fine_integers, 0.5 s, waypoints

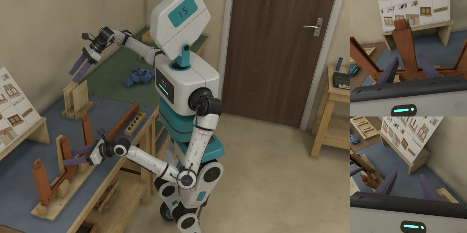R 494 -303 377, 70 0 -72, 0 -100 0, 72. L 610 32 161, 78 -51 -36, -57 -82 -6, 66. Base. Camera 716 1294 1194, -36 -74 -56, -91 42 2
49411,-30282,37688,-29065,-17,-11807,7158,60982,3250,16131,22538,-7495,15761,6611,0,0,0

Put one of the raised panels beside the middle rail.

49295,-35432,35728,-29467,-2330,-10379,3358,56572,6209,18460,22532,-7495,15765,6611,0,-2,-2
